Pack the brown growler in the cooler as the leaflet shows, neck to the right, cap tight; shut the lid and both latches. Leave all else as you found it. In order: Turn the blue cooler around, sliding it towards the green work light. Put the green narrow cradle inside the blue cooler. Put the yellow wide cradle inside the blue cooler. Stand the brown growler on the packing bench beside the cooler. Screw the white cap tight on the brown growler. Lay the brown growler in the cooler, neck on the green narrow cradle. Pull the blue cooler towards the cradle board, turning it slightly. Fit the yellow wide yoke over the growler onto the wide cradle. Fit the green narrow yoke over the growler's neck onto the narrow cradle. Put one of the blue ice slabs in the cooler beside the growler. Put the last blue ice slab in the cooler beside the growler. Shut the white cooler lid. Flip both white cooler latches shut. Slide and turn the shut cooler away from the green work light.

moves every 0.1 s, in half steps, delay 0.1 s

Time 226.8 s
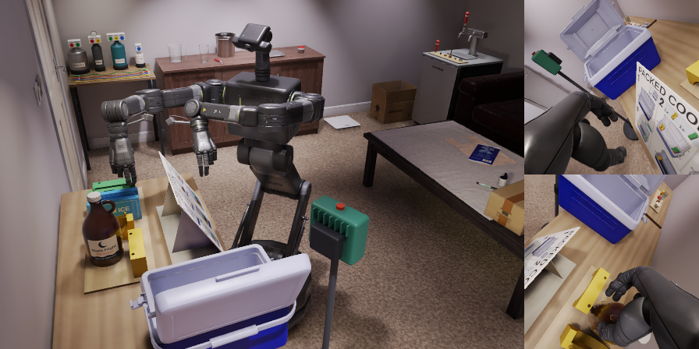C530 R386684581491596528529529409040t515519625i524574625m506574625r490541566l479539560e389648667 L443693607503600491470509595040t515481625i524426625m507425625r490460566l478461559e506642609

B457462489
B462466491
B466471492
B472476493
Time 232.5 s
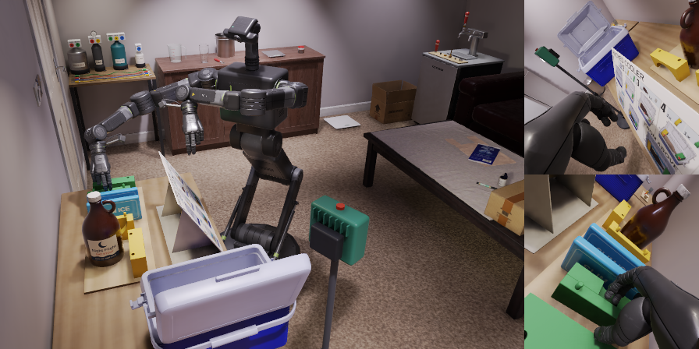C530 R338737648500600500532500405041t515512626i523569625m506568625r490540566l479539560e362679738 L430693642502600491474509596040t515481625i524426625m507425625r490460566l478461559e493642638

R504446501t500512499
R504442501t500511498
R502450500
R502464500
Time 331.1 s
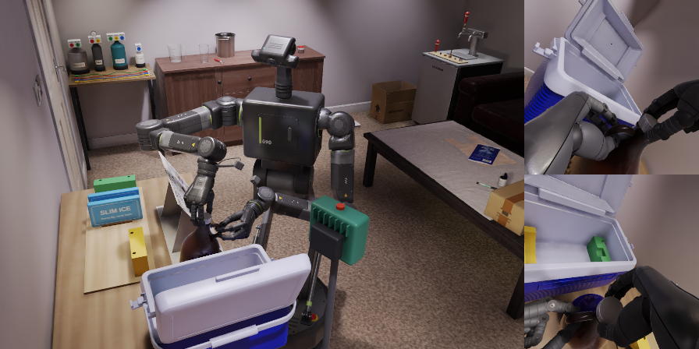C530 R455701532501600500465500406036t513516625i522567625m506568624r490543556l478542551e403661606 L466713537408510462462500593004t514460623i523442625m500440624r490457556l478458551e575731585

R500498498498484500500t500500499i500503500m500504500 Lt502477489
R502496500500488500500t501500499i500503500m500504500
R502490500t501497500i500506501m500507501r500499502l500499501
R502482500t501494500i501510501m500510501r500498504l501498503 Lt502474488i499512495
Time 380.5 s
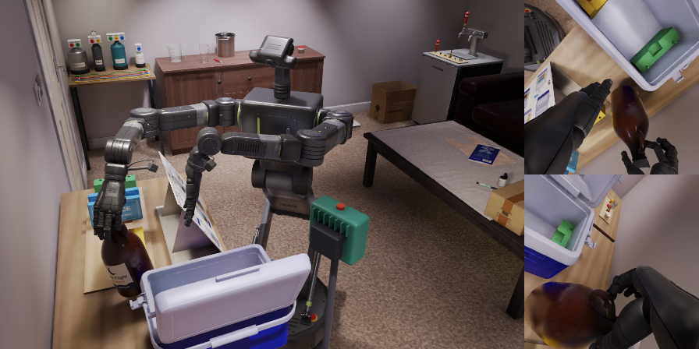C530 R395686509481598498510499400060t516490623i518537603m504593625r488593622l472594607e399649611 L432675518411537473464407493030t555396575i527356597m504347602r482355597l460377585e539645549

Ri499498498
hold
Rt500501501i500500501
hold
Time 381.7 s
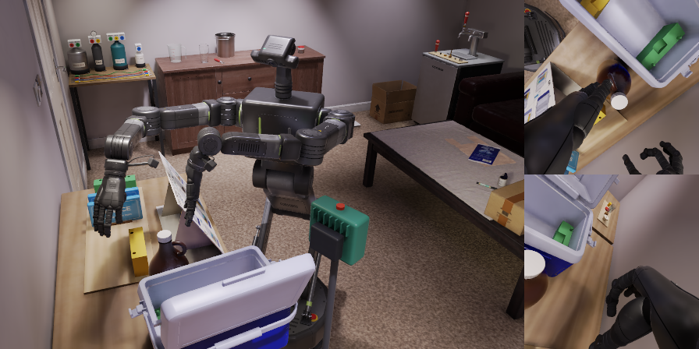C530 R395688509481598499510501400058t515491624i518537604m504593625r488593622l472595607e399649611 L431676518411537473464407492030t555396575i527356597m505346602r482355597l460377585e537645549

hold
hold
hold
hold
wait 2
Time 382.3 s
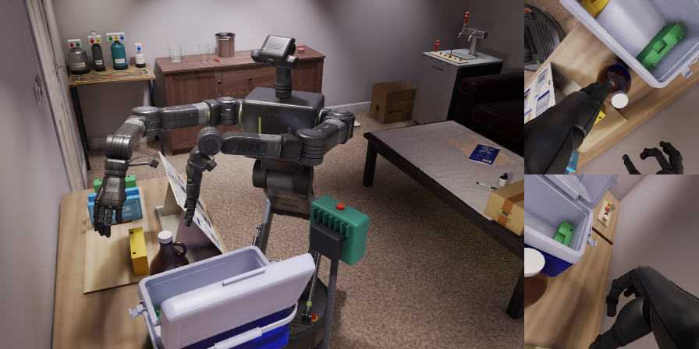C530 R395688509481598499510501400058t515491624i518537604m504593625r488593622l472595607e399649611 L431676518411537473464407492030t555396575i527356597m505346602r482355597l460377585e537645549

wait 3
Rt500508500i506520515m502500500r500476495l502484504
Rt500503500i508556523m502506500r502448465l506454494
Rt500496499i505562518m502512500r502452446l507444468
Rt500491499i500541506m500512500l503465452
Ri497520497l501490461
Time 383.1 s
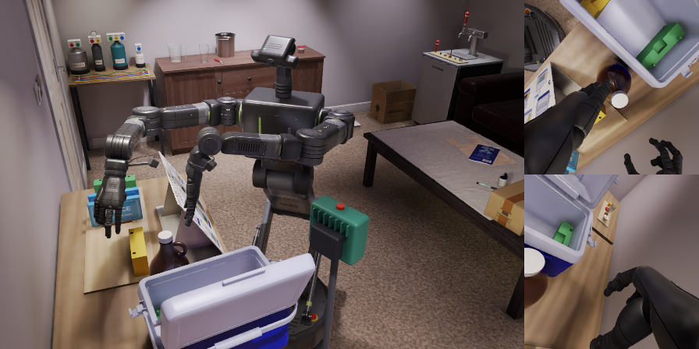C530 R395688509481598499510501400091t515492624i526594627m506602625r489541579l479540589e399649611 L431676518411537473464407492030t555396575i527356597m505346602r482355597l460377585e537645549

Rm500503500l500501484
Rr501500498l501500495
hold
hold
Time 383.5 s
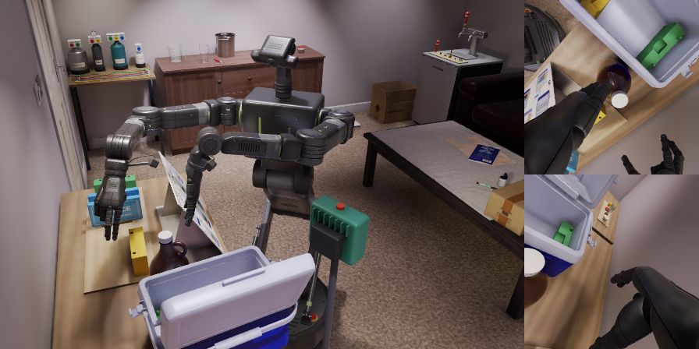C530 R395688509481598499510501400096t515488623i523605624m506606625r490540566l479538561e399649611 L431676518411537473464407492030t555396575i527356597m505346602r482355597l460377585e537645549

Rl500500499
hold
Rt500509501i500493501m500495500 L509490504
Rt500514501i500488501m500490500 L521472507
Rt500515501i500486501m500488500 L533450510e530466495
Rt500513500i500489500m500488500 L544432515e538454495
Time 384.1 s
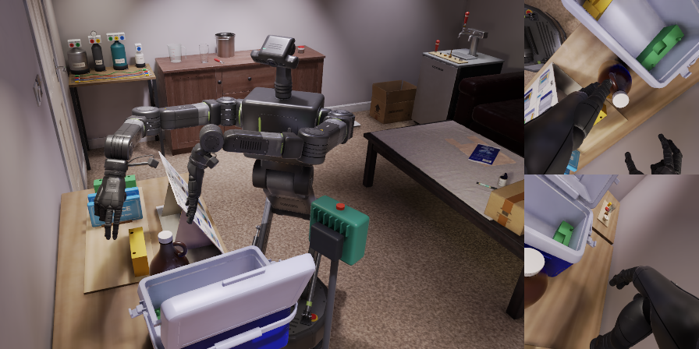C530 R394688509482598499510501400079t515501624i523594626m506597625r490540566l479538560e399649611 L434671519411537473464407492030t555396575i527356597m505346602r482355597l460377585e541642548

Rt500506500i500490500m500488500 L556422514500500502500
Rt500506500i500497500m500490500 L572418510500498506500
R510492502500502500500i500496500m500495500 L584412500499498512500
R527490500499508496500i501500500m500501500 L596414495499498514500
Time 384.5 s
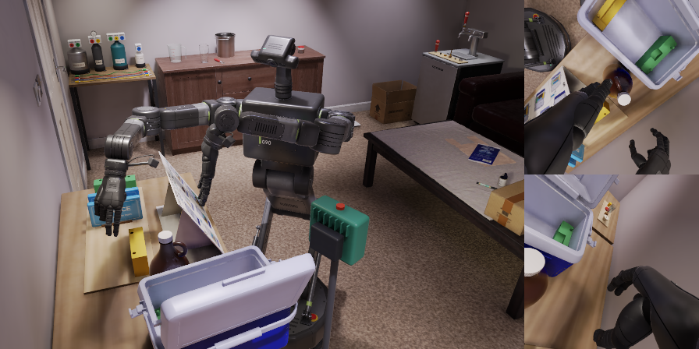C530 R395688509482598499509501400060t515510624i523585626m506585625r490540566l479538560e399649611 L449652521410532471469405493030t555396575i527356597m505346602r482355597l460377585e555634546

R548484499498512491500t500508500i500497500m500499500r500500499l500501498 L601412490497496514500
R564480499499518487500t499500500i500501500m500499500r499500500l500501499 L601410490496496516500
R574476502500520485500t500504500i500498500m500496500r500500499 L599412492496496516500
R576476502498522485500t500497500i500499500m500499500r500500501 L599412492498496516500
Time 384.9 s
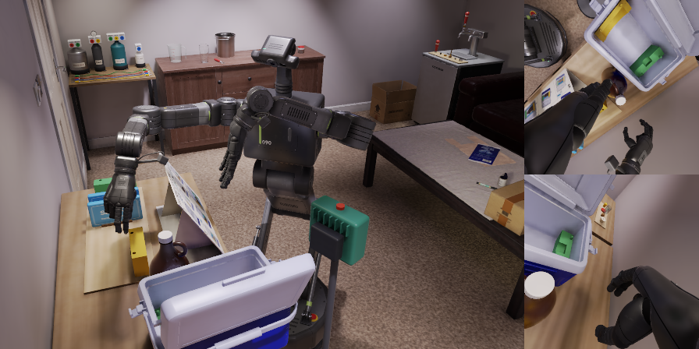C530 R407685509489599500498500400056t515513624i523584626m506584625r490540566l478539559e400648610 L467637519408523468478403494030t555396575i527356597m505346602r482355597l460377585e575630545

R576480502498522485500 L593418490499496514500
R577486505499520487500e511486488 L582428492497498512500
R577498507500514490500e511486488 L559448496498498510500
R567514513500508494500 L532472498
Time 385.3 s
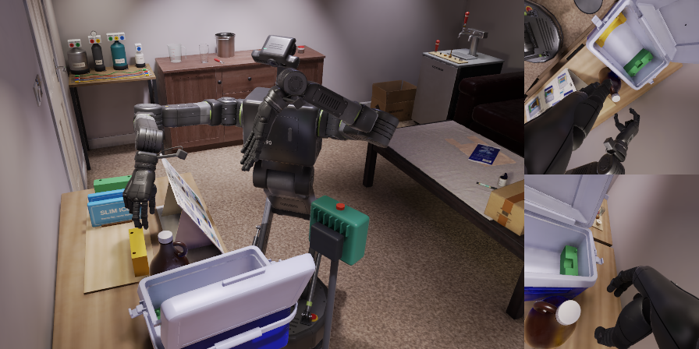C530 R422682510498600500485500401057t515511624i524583626m506584625r490540566l478539559e402645608 L483622517407514466487401495030t555396575i527356597m505346602r482355597l460377585e588628547

R549524516
R526516513
R507504506
hold
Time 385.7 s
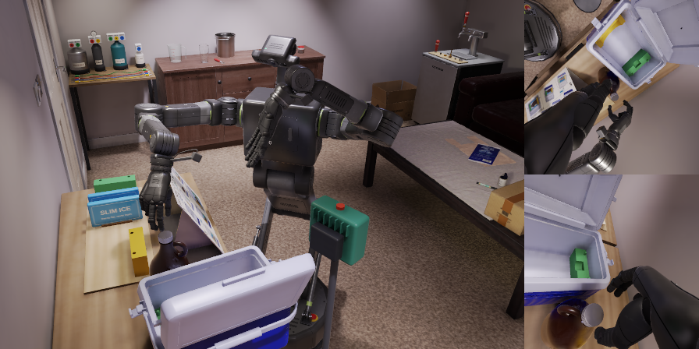C530 R429686512500600500483500401057t515511624i524583626m506584625r490540566l478539559e402646608 L484621516407514466487401495030t555396575i527356597m505346602r482355597l460377585e589628547

hold
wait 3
L504498501
hold
hold
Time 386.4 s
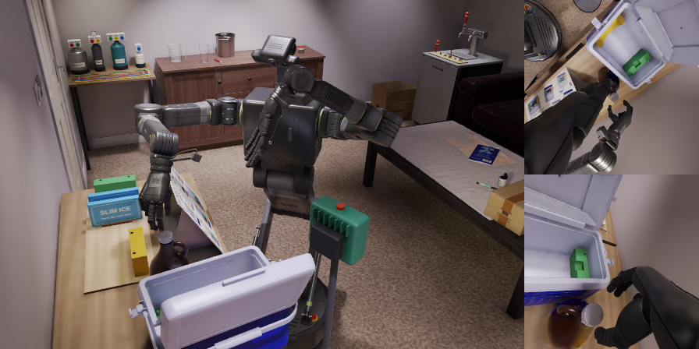C530 R429686512500600500483500401057t515511624i524583626m506584625r490540566l478539559e402646608 L485621516407514466487401495030t555396575i527356597m505346602r482355597l460377585e589628547

hold
R501510502i500499500m500499500
R501524502
R501538502
R503542503
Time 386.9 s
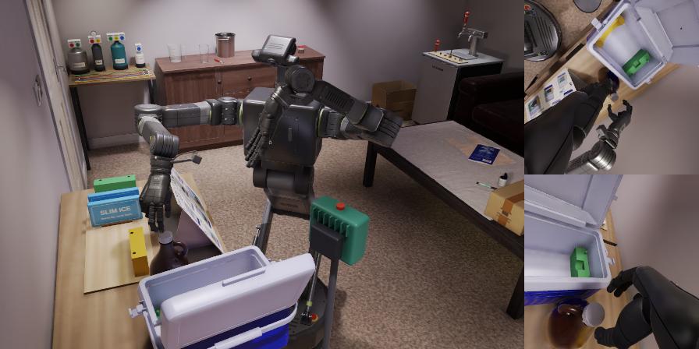C530 R429690512500600500483500401056t515511624i524582626m506583625r490540566l478539559e401648608 L485621516407514466487401495030t555396575i527356597m505346602r482355597l460377585e589628547

R504542501
R501538502500502500500
R501534502
R501530502
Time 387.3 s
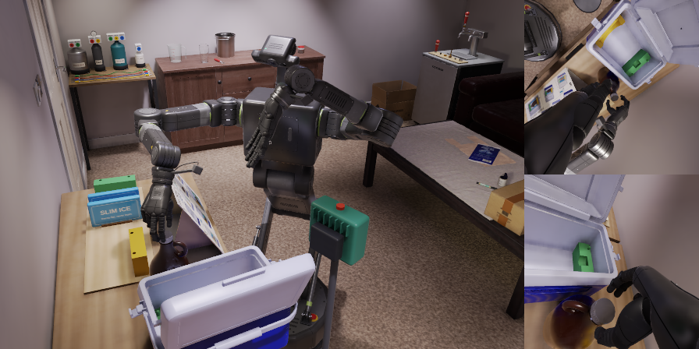C530 R429698512500600500482500402056t515511624i524582626m506583625r490540566l478539559e401652608 L485621516407514466487401495030t555396575i527356597m505346602r482355597l460377585e589628547

R501526502
R502518500
R502510500
hold
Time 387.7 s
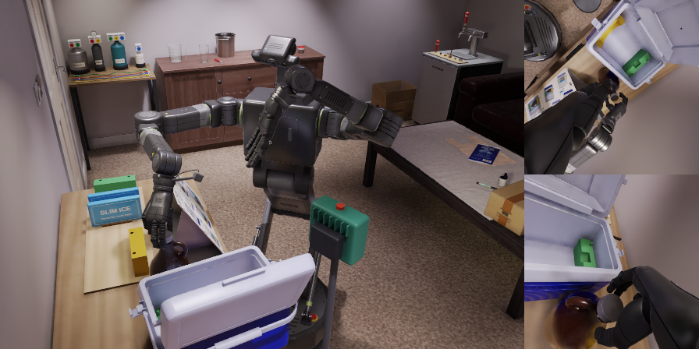C530 R429703512500600500482500402056t515511624i524582626m506583625r490540566l478539559e401654608 L485621516407514466487401495030t555396575i527356597m505346602r482355597l460377585e589628547

R501498502
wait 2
Rt500505500i500495500m500494500
Rt500511500i500489500m500489500
Rt500512500i500488500m500488500
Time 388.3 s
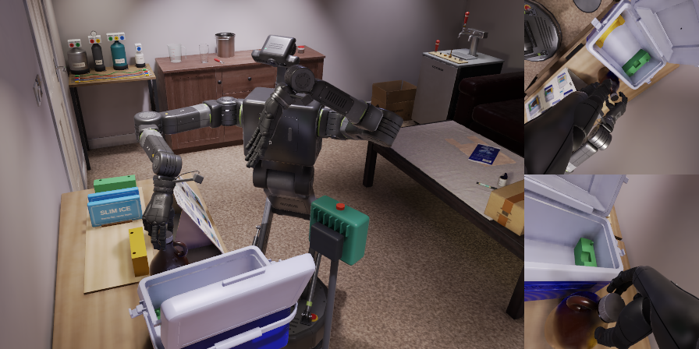C530 R429704512500600500482500402051t515513624i524580626m506580625r490540566l478539559e401654608 L485621516407514466487401495030t555396575i527356597m505346602r482355597l460377585e589628547

Rt500511500i500487500m500488500
Rt500510500i500493500m500489500
Rt500500499i500498499m500499499
Rt501512497i499493498m500495497r500501498l501500499
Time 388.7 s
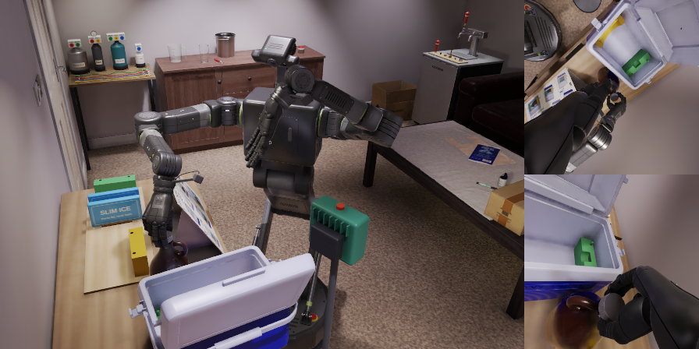C530 R429704512500600500482500402032t515522625i524570626m506569627r490540566l478539559e401654608 L485621516407514466487401495030t555396575i527356597m505346602r482355597l460377585e589628547

Rt502524493i498487496m500490495r500500497l501500497
Rt503531489i498483495m499485494
Ri498483495r500500497
Rt503530490i498481495m499483494r500500497l500500498
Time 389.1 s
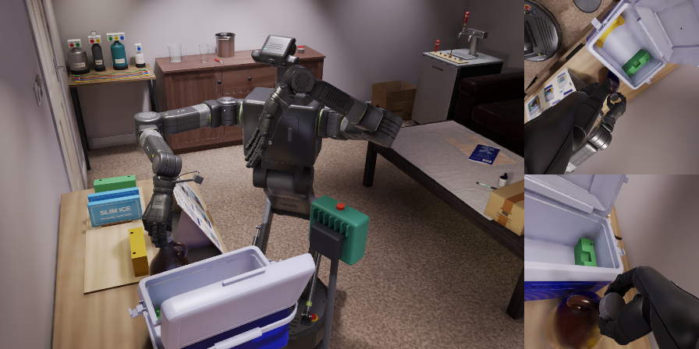C530 R429704512500600500482500402029t515525624i524569625m506569625r490540564l479540557e401654608 L484621516407514466487401495030t555396575i527356597m505346602r482355597l460377585e589628547

Rr500500497l500500498
Rm500484494r500500497l500501498
Rt504531489r500500497l500501498
hold
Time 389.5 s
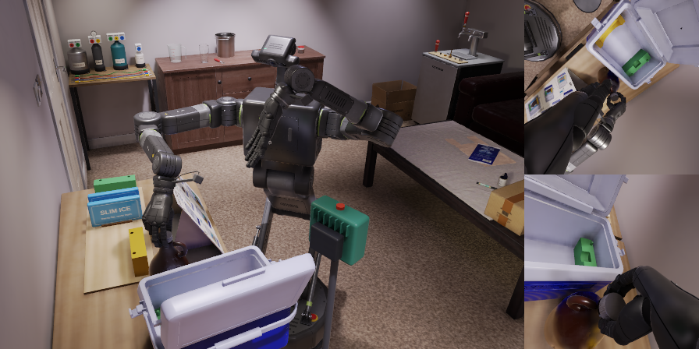C530 R429704512500600500482500402028t515524624i525567626m506568625r491540560l479540554e400654609 L484621516407514466487401495030t555396575i527356597m505346602r482355597l460377585e589628547

Rr500501498l500501498
R504492501
R504488499
R505482497r499501499l500501499e502488499
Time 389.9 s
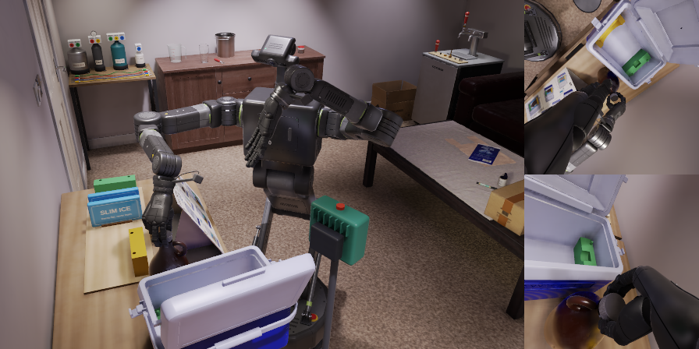C530 R428704512500600500482500402028t515523624i525567626m506568625r491541558l478541552e400654609 L484621517407514466487401495030t555396575i527356597m505346602r482355597l460377585e589628547

R505474497e502486499
R505468497e502486499
R504462499i496483494r500501499e502486499
R506458500e505484495
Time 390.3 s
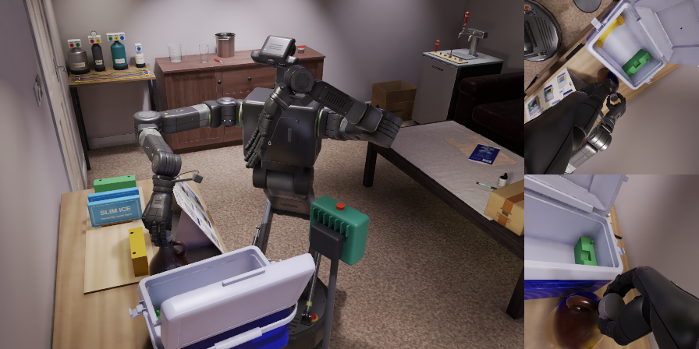C530 R428703512500600501482501402029t515523624i525567626m506568625r490541557l478542551e401653608 L484621516407514466487401495030t555396575i527356597m505346602r482355597l460377585e589628547

R506454500
R506456500
R505450503
hold
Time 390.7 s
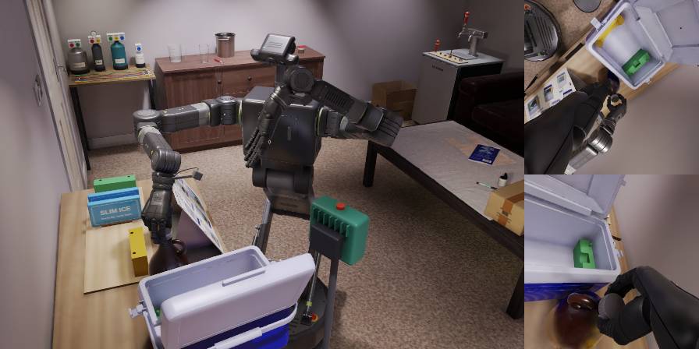C530 R429701512500600501482501402029t516523624i523568626m505568626r490542556l478542551e401652609 L484621516407514466487401495030t555396575i527356597m505346602r482355597l460377585e590627547

hold
L505498505
hold
R509472506498496500500
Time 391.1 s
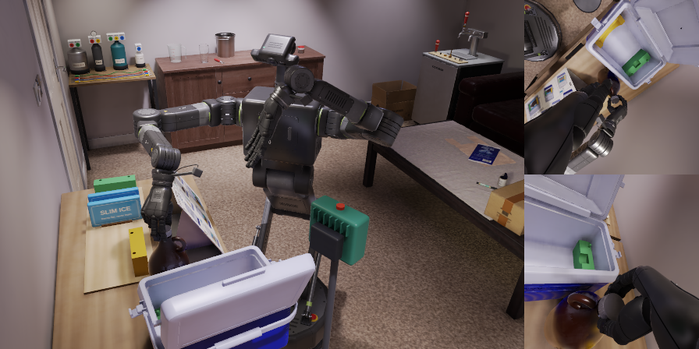C530 R429699512500600501482501402029t516524624i523568626m505568626r490542556l478542551e401651609 L484621516407514466487401495030t555396575i527356597m505346602r482355597l460377585e590627547

R517472515498494500500
R530470530496488499500
R539470541496484499500
R552470546498480500500
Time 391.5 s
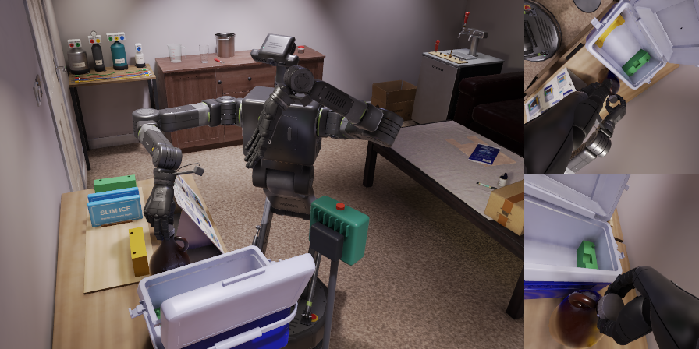C530 R432698516500600501488501401030t517523624i524569626m505568626r490542556l478542551e398651612 L484621516407514466487401495030t555396575i527356597m505346602r482355597l460377585e590628547

R565472545498476500500
R574472543498474500500
R575472539498474500500e500492502
R572474534496476499500t502531489i498481494r500501499e503492497
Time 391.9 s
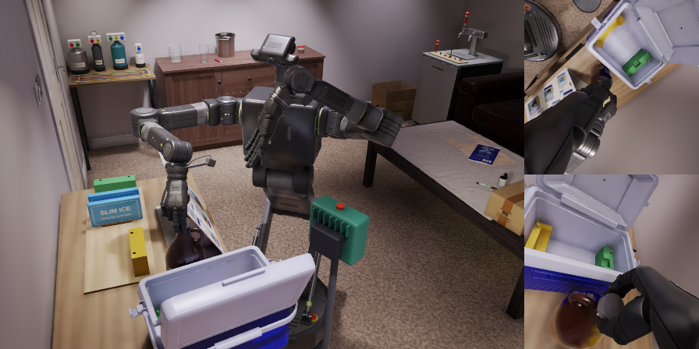C530 R446698526500600502507502400030t517523625i524569626m505569626r490542556l478542551e397652614 L484621516407514466487401495030t555396575i527356597m505346602r482355597l460377585e590627547

R568476532496478499500e503496495
R555482528498482500500e503496495
R540484520498488500500e503496495
R522486512e503502495
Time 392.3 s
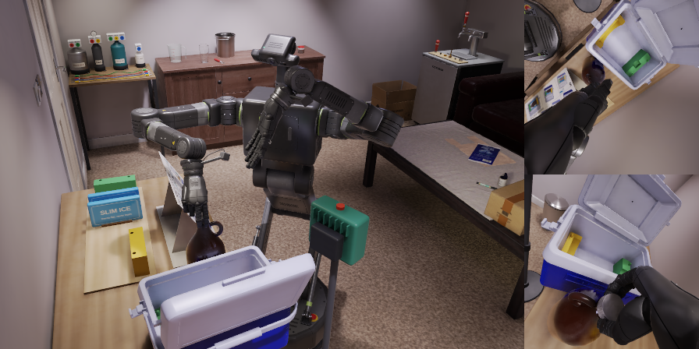C530 R456699531500600501519501402030t517523625i525569626m505569626r490543556l478542551e398652613 L485621516407514466487401495030t555396575i527356597m505346602r482355597l460377585e590627547

R509490504496498499500t501530490i497482495m500485493e500506498
R502492500e500502500
R500492500e500500500
R502490500e500500500
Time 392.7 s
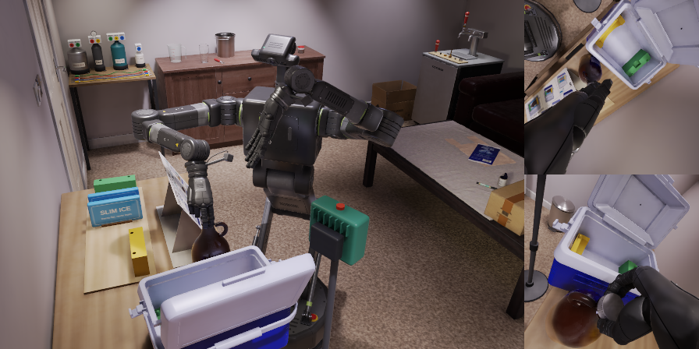C530 R458702532500600501521501402031t516523625i524570626m505569626r490543556l478542551e398654613 L484621516407514466487401495030t555396575i527356597m505346602r482355597l460377585e590628547

R503490503e500502500
R505494505t502529490e503502497
R503498505t502530490i497482494e503502497
R501500504t502531489i497481494m500484493e500504500
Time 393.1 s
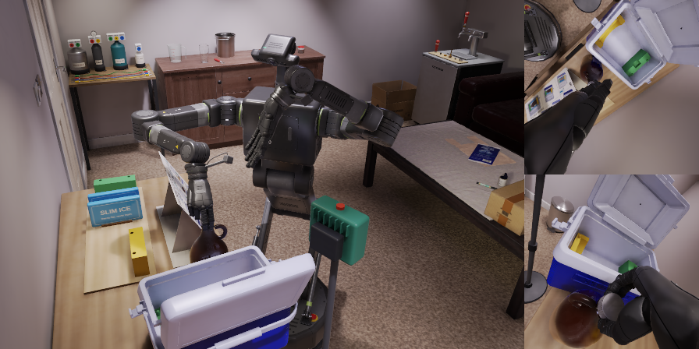C530 R458702531500600500521500402030t516524624i524570626m505569626r490543556l478542551e398654613 L485621516407514466487401495030t555396575i527356597m505346602r482355597l460377585e590628547

R501500504e500502500
Rt503531489e500500500
R502500507m501483493
hold
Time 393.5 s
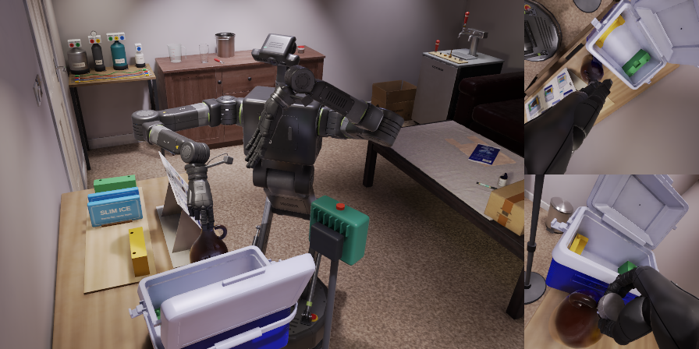C530 R458702531500600499521499402030t515524624i524570626m505569626r490543556l478542551e398654613 L485621516407514466487401495030t555396575i527356597m505346602r482355597l460377585e590628547

hold
R501480502498500500500
hold
hold
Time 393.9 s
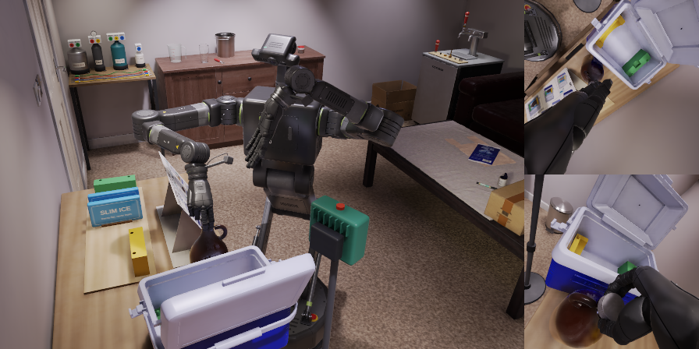C530 R458702530500600499521499402031t516524624i524570626m506569626r490543556l478542551e398654613 L485621516407514466487401495030t555396575i527356597m505346602r482355597l460377585e590628547

R503482505
hold
hold
hold
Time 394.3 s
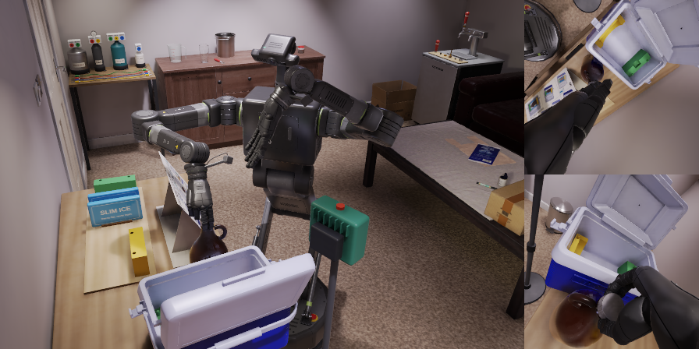C530 R458702531500600499521499402030t516524624i524570626m506569626r490543556l478542551e398654613 L484621516407514466487401495030t555396575i527356597m505346602r482355597l460377585e590628547

R501480502
hold
hold
hold
hold
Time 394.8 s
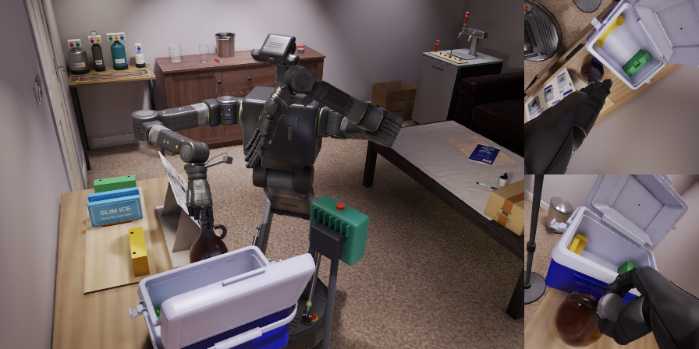C530 R457702531500600499521499402031t516524624i524570626m506569626r490543556l478542551e398654613 L484621516407514466487401495030t555396575i527356597m505346602r482355597l460377585e590628547

R503498503500500500500t501517496i499490498m500491497
Rt500501500i500499500m500499500
Rt500499500i500501500m500501500
R502496507t500498500i499501500m500501500
Rt500498500i499500499m500500499
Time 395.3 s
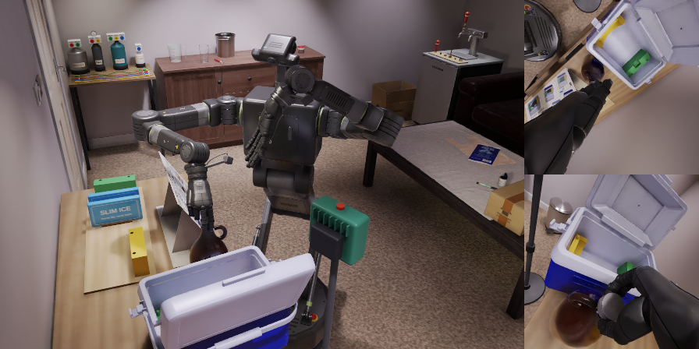C530 R458702530501600499520499402035t516523625i525573627m505573627r490543556l478542551e398654612 L485621516407514466487401495030t555396575i527356597m505346602r482355597l460377585e590628547

Rt500497500i499500499m500500499
Rt500493500i499505499m501503498r500499504l501498502
Rt500489500i499509499m501507497l500499503
Ri498509498m502507496r500498507l501498505
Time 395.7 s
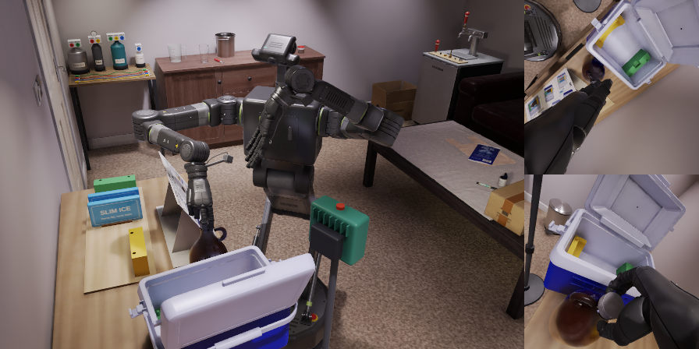C530 R458701530501600498520498402052t515516625i524583626m505584627r490542559l479541553e398654612 L485621516407514466487401495030t555396575i527356597m505346602r482355597l460377585e590628547

Rl500499503
Rm502497498r500500503
R501506511i499497500m501493499r500500502l500500502
Ri499495500m501491499r500500502
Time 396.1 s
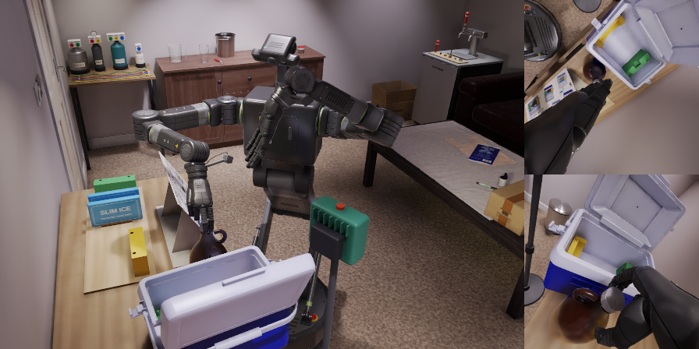C530 R458701530501600498520498402065t515510625i523590624m506592624r490541563l478540556e398654612 L485621516407514466487401495030t555396575i527356597m505346602r482355597l460377585e590628547

Ri499494500m501490499
Ri499493500m501489499r500500502l500500502
Ri500494500m501489499
Ri500494501m501489499
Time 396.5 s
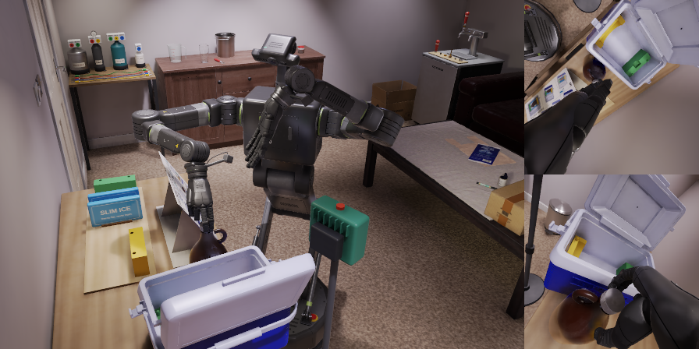C530 R458701530501600498520498402061t515510624i523586625m506588624r490541565l478540558e398654612 L485621516407514466487401495030t555396575i527356597m505346602r482355597l460377585e590628547

Rl501499501
R501506513i499496501m500491499r500499500
R500504515504498501500i499496500m500491499
R502490515
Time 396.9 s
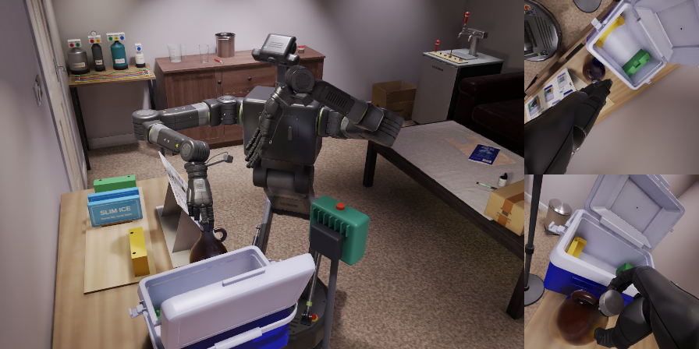C530 R458700530501600498521498402058t515510625i524583626m507584625r490540566l479539560e398654613 L485621516407514466487401495030t555396575i527356597m505346602r482355597l460377585e590628547

R501468513
R501450511503500503500i500499500
R502448509m500493499
R509460506500500506500i500502500m500502501
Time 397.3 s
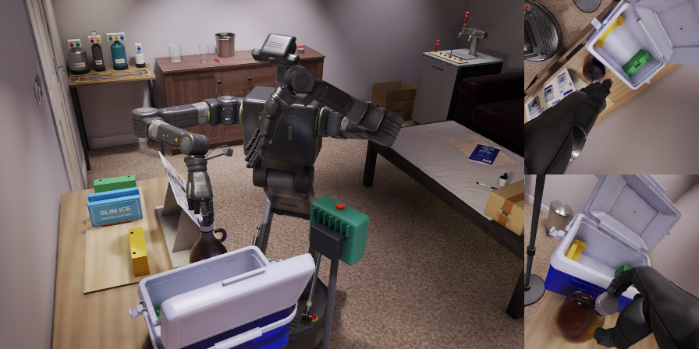C530 R458692531500600499521499402053t515510625i523580625m507577624r490540566l479539560e398650612 L485621516407514466487401495030t555396575i527356597m505346602r482355597l460377585e589628547

R520476503498498516500i500503500m500506501
R533496500493494527500m500506501
R546516499491492535500e538478454
R553528501490492541500e549480444
